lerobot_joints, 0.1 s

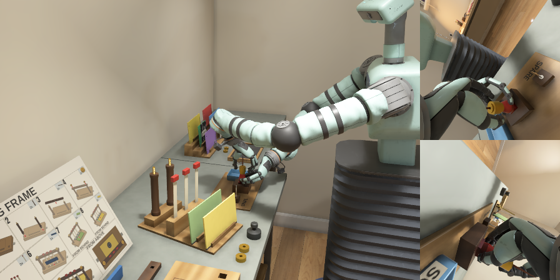R joints 55 18 -79 85 -7 -33 12, 489 130 50, 87 17 -46, -19 98 1, 19, tips 10 20 106, 16 51 105, 3 52 107. L joints 65 35 -55 67 139 -120 -97, 495 131 96, 17 -26 -95, 98 14 14, 37, tips 13 -14 105, 18 -64 105, 3 -64 105. Torso joints 270. Base. Camera 202 1491 695, 28 -90 -33, -96 -30 0
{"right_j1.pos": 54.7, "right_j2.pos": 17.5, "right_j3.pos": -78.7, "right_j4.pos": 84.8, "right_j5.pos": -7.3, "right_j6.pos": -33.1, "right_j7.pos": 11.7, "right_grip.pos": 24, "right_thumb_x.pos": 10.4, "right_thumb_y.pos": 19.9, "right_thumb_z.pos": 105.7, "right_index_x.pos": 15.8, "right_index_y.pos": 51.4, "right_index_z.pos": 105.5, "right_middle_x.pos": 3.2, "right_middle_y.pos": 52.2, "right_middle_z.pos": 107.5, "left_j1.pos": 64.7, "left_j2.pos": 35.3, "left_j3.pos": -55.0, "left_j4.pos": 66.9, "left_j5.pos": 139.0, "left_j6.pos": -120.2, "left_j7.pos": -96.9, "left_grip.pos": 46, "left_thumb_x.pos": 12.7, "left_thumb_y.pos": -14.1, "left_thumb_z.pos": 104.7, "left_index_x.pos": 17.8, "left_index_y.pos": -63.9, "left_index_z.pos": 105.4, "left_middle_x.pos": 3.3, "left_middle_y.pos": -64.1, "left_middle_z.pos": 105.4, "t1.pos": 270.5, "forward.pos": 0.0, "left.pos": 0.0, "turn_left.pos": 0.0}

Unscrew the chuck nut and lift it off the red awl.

{"right_j1.pos": 54.8, "right_j2.pos": 17.4, "right_j3.pos": -78.9, "right_j4.pos": 84.2, "right_j5.pos": -7.2, "right_j6.pos": -32.7, "right_j7.pos": 11.6, "right_grip.pos": 6, "right_thumb_x.pos": 12.0, "right_thumb_y.pos": 43.9, "right_thumb_z.pos": 98.8, "right_index_x.pos": 17.0, "right_index_y.pos": 39.0, "right_index_z.pos": 101.3, "right_middle_x.pos": 3.9, "right_middle_y.pos": 39.7, "right_middle_z.pos": 101.6, "left_j1.pos": 72.2, "left_j2.pos": 29.2, "left_j3.pos": -63.5, "left_j4.pos": 56.5, "left_j5.pos": 146.3, "left_j6.pos": -132.5, "left_j7.pos": -94.9, "left_grip.pos": 47, "left_thumb_x.pos": 12.9, "left_thumb_y.pos": -14.2, "left_thumb_z.pos": 104.8, "left_index_x.pos": 17.8, "left_index_y.pos": -63.7, "left_index_z.pos": 105.4, "left_middle_x.pos": 3.3, "left_middle_y.pos": -64.0, "left_middle_z.pos": 105.4, "t1.pos": 270.2, "forward.pos": 0.0, "left.pos": 0.0, "turn_left.pos": 0.0}
